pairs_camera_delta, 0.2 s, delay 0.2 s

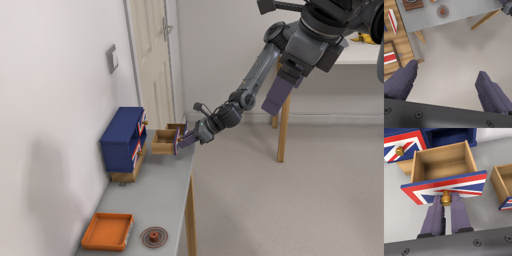R -35 54 1315, -80 47 38, 10 -52 85, 15. L 158 -63 611, -23 67 71, 54 -52 67, 94. Base. Camera 819, -5 -85 -52

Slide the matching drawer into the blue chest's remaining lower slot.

R: position x=-35 y=-14 z=+20 rotation rx=+0.0 ry=+0.4 rz=+0.3 grip=-15 | L: position x=+0 y=+0 z=+0 | base forward=+0 left=+0 turn_left=+0.0
